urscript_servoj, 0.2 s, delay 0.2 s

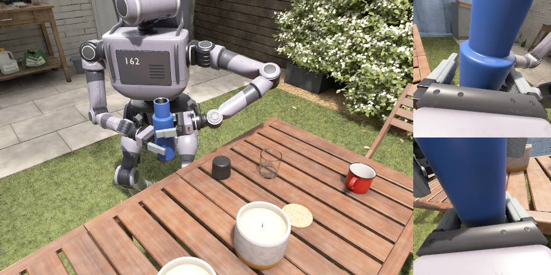R joints 9 4 -44 102 -124 30 -45, 386 134 789, 37 92 -10, 93 -38 1, 79. L joints 75 67 -105 118 14 28 -130, 383 104 871, 19 -98 -9, -98 -19 0, 94. Torso joints 266. Camera 1278 343 1428, -83 -6 -55, -7 100 1
servoj([0.1555, 0.0760, -0.7737, 1.7856, -2.1619, 0.5290, -0.7853]) # right
rq_move(41) # right
servoj([1.3052, 1.1630, -1.8294, 2.0610, 0.2463, 0.4807, -2.2632]) # left
rq_move(0) # left
set_torso([0.266])

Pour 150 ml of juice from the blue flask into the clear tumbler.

servoj([0.1554, 0.0761, -0.7733, 1.7885, -2.1644, 0.5303, -0.7829]) # right
rq_move(106) # right
servoj([1.3028, 1.1649, -1.8286, 2.0643, 0.2463, 0.4792, -2.2654]) # left
rq_move(106) # left
